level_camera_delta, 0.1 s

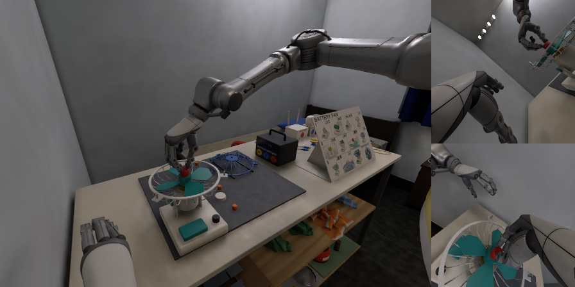R -100 292 519, 0 100 1, -87 1 -49, 11, tips 16 37 135, 25 65 136, 7 61 134, -11 44 72. L -215 350 260, -60 59 55, 24 78 -58, 104, tips 9 10 133, 25 -112 135, 7 -113 135, -11 -113 131. Base. Camera 507, 0 39 92, 100 1 0

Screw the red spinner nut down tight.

R502513501499536499507t500499501i500500500m500510505r500500499 L500500502500500500500m500500500 B500500500
